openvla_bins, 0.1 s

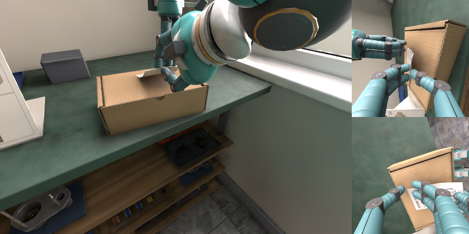R -19 -150 401, -4 84 54, 15 54 -83, 14, tips 0 -20 148, 12 11 147, -12 11 147. L -21 -98 311, -43 -7 90, 19 97 16, 0, tips 0 6 143, 12 -8 145, -12 -7 145. Base. Head -27 38. Camera 1033, 0 -79 -62

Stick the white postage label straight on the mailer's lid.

130 131 131 128 128 128 14 128 129 128 128 128 128 128 128 128 126 122 129 117 132 125 0 128 127 128 128 129 128 128 129 128 128 128 128 128 128
